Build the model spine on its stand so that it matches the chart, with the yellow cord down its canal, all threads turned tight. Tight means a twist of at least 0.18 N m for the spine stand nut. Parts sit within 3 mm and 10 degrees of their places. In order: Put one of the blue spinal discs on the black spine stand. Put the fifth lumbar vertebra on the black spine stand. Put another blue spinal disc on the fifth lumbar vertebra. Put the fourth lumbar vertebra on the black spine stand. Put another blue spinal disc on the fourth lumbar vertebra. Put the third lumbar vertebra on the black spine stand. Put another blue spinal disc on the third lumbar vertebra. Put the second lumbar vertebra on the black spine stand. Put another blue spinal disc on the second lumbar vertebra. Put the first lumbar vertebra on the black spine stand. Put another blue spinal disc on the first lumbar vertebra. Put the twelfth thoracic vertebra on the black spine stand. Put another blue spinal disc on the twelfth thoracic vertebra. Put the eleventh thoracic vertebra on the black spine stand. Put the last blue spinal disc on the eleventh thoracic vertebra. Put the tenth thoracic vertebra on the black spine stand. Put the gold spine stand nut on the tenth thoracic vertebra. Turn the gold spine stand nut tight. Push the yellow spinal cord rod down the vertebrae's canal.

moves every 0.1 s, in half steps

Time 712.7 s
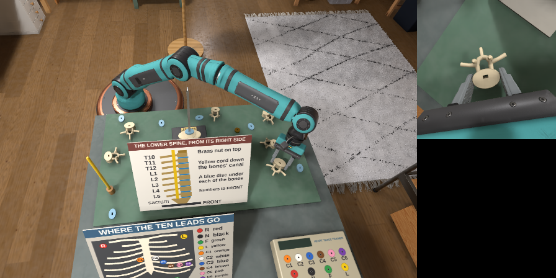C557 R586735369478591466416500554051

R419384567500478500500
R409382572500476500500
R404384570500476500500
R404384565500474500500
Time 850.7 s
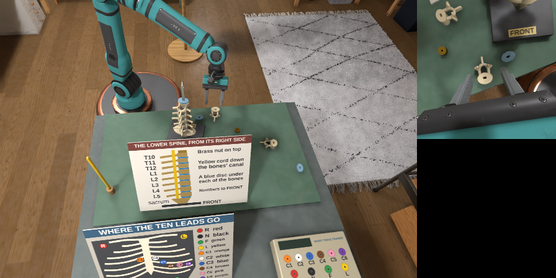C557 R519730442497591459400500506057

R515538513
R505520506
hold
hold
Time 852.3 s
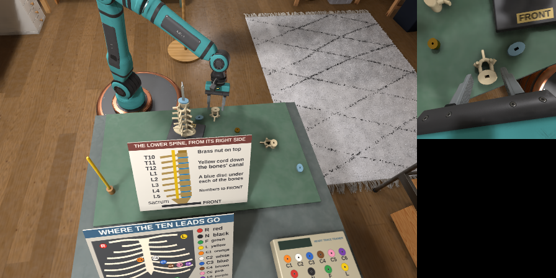C557 R522739443497592460400500509057

R498530501
R499516503
R499506503
hold
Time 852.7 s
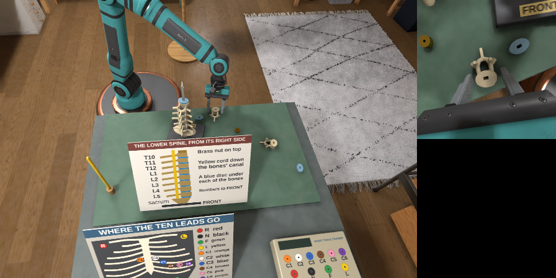C557 R522745443496592460400500509057

hold
R498498501500500500480
hold
hold
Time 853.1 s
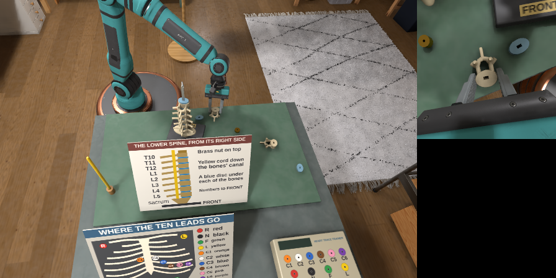C557 R521745443496592460400500509042

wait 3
R501496502
R501486502
R498472501
R495444498
R491414491
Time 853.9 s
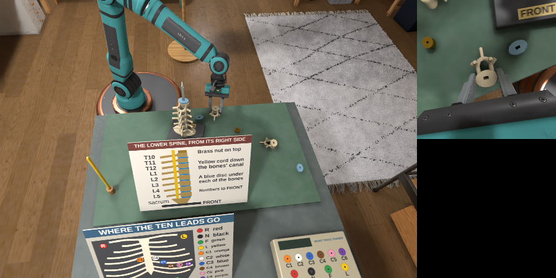C557 R521742443496592460400500509042

R486382478500498500500
R477360464
R471348451498494501500
R468346440498494501500
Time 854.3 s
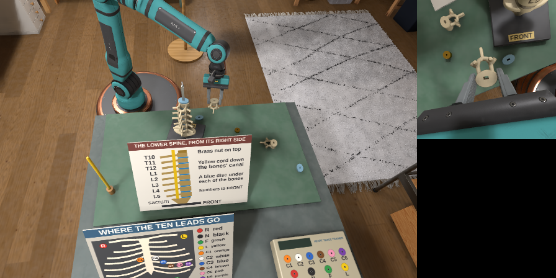C557 R519721438497592460400500508042

R470346433498490501500
R472346427498490501500
R473348426498488501500
R475348426498490501500
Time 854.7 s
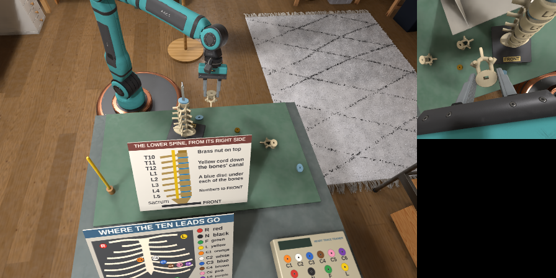C557 R515699428499592460400500503042

R471348425498490501500
R467348427
R454354433498498501500
R440362439498506501500
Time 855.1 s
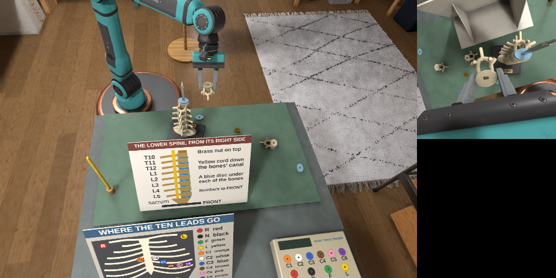C557 R509672414501592460400500497042

R420384453498516501500
R406408468498524501500
R406442481498528501500
R415470492500528500500
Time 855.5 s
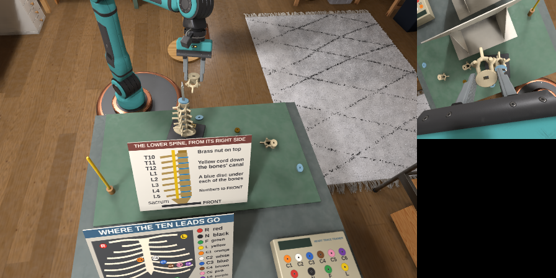C557 R495656407497592460400500507042

R437494498500522500500
R460506503500516500500
hold
R491502504
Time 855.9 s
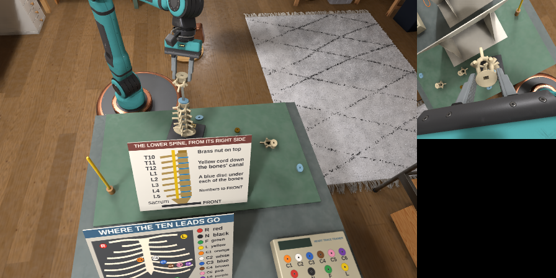C557 R487656407493592461402500517042

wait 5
R500498504
hold
hold
R500500504502500499500
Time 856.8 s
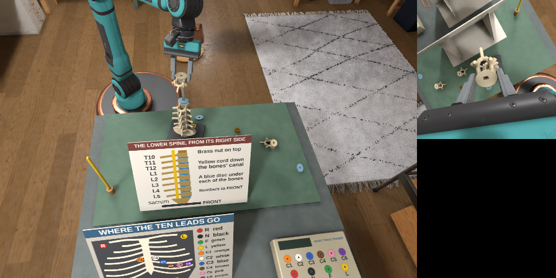C557 R487656407493592461402500518042

R502502504504502500500
R502506504
R501510502
R501512502502500499500
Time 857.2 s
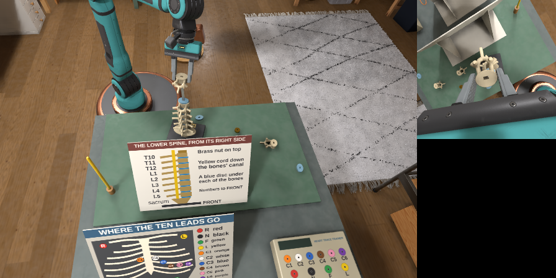C557 R487657407492593463402499519042

R499514503
R499520503
R499526503
R500532504496500500500
